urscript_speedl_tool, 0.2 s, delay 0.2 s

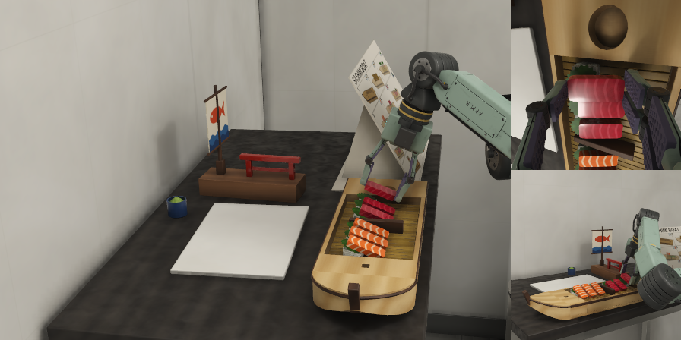R 226 559 1428, -35 93 10, 90 37 -23, 61. Base. Camera 652, -2 34 94, 100 5 0

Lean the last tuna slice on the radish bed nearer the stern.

speedl(in_tool([-0.001, 0.013, 0.035, 0.00, 0.00, 0.00]), a=5)
rq_move(127)
set_base([0.000, 0.000, 0.00])
